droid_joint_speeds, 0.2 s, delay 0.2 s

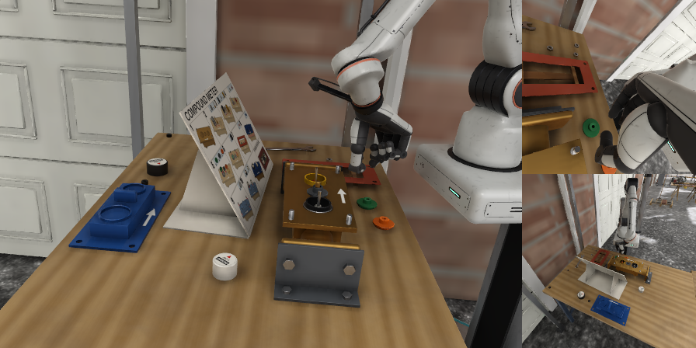R joints -12 11 131 -40 87 139, 345 -11 105, 0 1 -100, -80 -60 0, 15, tips 24 41 155, 25 92 156, 9 62 105, -14 57 94, -30 56 85. Torso joints 575. Base. Camera 742 941 516, -13 -91 -40, -99 12 6

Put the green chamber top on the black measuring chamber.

[-0.02, 0.25, 0.10, -0.01, -0.47, 0.17, 0.89, 0.000, 0.000, 0.000, 0.000, 0.000, 0.000, 0.000, 0.000, 0.000, 0.000, 0.000, 0.000, 0.000, 0.000, 0.000, 0.000, 0.000, 0.000, 0.00]
